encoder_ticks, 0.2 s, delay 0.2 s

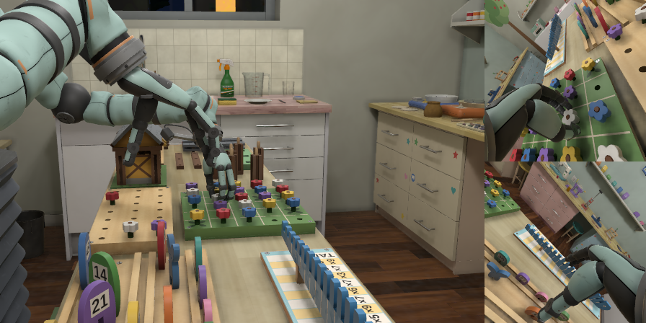R joints 42 54 -35 134 79 -121 106, 430 -183 198, 0 0 -100, 100 0 0, 81, tips 13 -10 103, 18 89 104, 3 90 105. L joints 34 37 -22 78 92 -78 -25, 531 225 25, 0 0 -100, -48 88 0, 27, tips 12 -20 105, 20 -59 105, 5 -60 105. Torso joints 265. Base. Camera 424 -813 334, 15 96 -22, 99 -15 0
2531,2657,1654,3574,2947,673,3255,81,13,-10,103,18,89,104,3,90,105,2439,2466,1799,2930,3093,1155,1767,27,12,-20,105,20,-59,105,5,-60,105,265,0,0,2048

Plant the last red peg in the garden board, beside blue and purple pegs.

2531,2657,1654,3576,2947,672,3257,81,13,-10,103,18,89,104,3,90,105,2412,2516,1805,3033,3116,1128,1839,36,12,-15,105,20,-64,105,5,-64,105,265,0,0,2048
